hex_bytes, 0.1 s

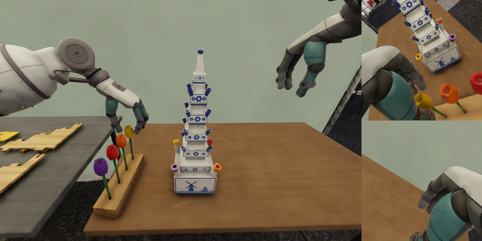R 324 104 407, 0 100 1, 0 -1 100, 49, tips 21 23 153, 29 93 154, 6 93 154. L -186 258 427, -5 100 0, -99 -5 -9, 40, tips 22 -28 153, 30 -88 155, 6 -88 155. Head 10 28. Camera 1248, 0 47 88, 100 0 0

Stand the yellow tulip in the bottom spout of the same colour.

8008008008008008009538008008008008008008008008008027FE822800800800CA280380C800800800800800800800800800
